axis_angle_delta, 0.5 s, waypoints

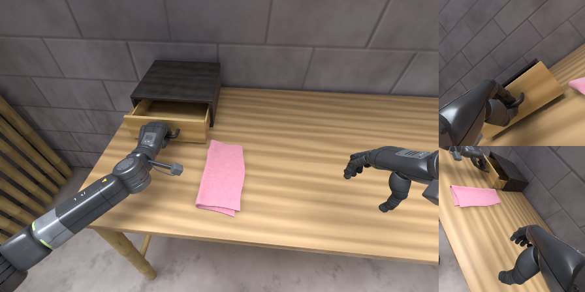R 379 -278 162, 0 0 -100, 88 47 0, 73, tips 15 3 124, 21 90 125, 4 91 125, -12 91 122, -27 91 109. L 596 232 64, 69 0 -73, -73 1 -69, 0, tips 15 -41 123, 21 -50 125, 5 -48 122, -12 -49 121, -28 -56 110. Base. Head 6 43. Camera 106 8 556, 68 7 -73, 10 -100 -1

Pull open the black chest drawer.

right position: 0.0 -0.1 0.0; rotation: 0.11 -0.99 0.00 0.1; gripper: 7.3; thumb: 0.0 0.1 0.0; index: 0.0 0.1 0.0; middle: 0.0 0.0 0.0; ring: 0.0 0.1 0.0; little: 0.0 0.2 0.0
left position: -3.0 0.0 0.1; rotation: -0.60 0.16 0.78 0.5; thumb: 0.5 -3.6 -2.1; index: -0.3 2.2 -1.2; middle: 0.0 0.4 -0.2; ring: 0.1 0.5 -0.2; little: 0.3 0.6 -0.2
base: 0.0 0.0 0.0
head: 0.1 0.0
